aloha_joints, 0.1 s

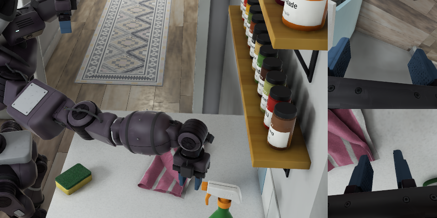R joints 114 81 -41 23 -113 102 -88, 771 -724 55, 1 -1 -100, 83 -56 2, 36. L joints 157 41 -56 111 -52 106 -64, 457 -51 269, 0 0 -100, 0 100 0, 94. Torso joints 56. Camera 502 -1605 990, 17 79 -59, 98 -20 1
[2.745, 0.711, -0.973, 1.934, -0.905, 1.846, -1.124, 1.00, 1.988, 1.408, -0.724, 0.404, -1.970, 1.783, -1.538, 0.38, 0.056]

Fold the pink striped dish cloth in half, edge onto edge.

[2.745, 0.712, -0.972, 1.935, -0.904, 1.846, -1.123, 1.00, 1.862, 1.495, -0.663, 0.654, -1.870, 1.838, -1.432, 0.31, 0.056]
